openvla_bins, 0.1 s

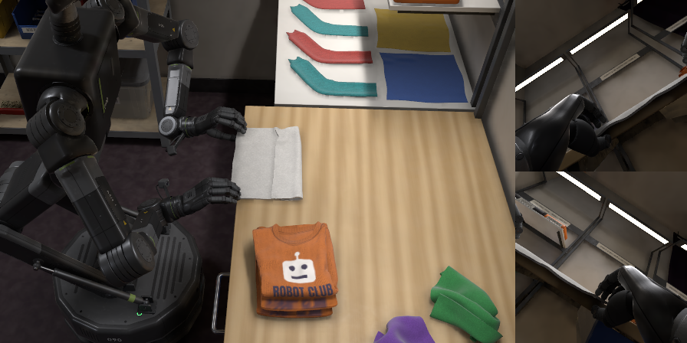R -64 62 1588, 93 15 34, 34 -68 -65, 17, tips 15 30 124, 21 62 125, 4 62 126, -13 64 121, -28 64 109. L -53 -112 1749, 93 36 8, -30 59 75, 21, tips 15 -28 124, 21 -66 126, 4 -63 125, -13 -63 122, -27 -66 109. Base. Camera 2009, 0 -68 -74

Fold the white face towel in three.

128 128 128 128 128 128 27 128 129 128 128 127 128 128 126 128 128 127 128 128 126 128 128 128 128 128 128 128 34 128 126 128 128 130 128 128 129 128 128 129 128 128 129 128 128 128 128
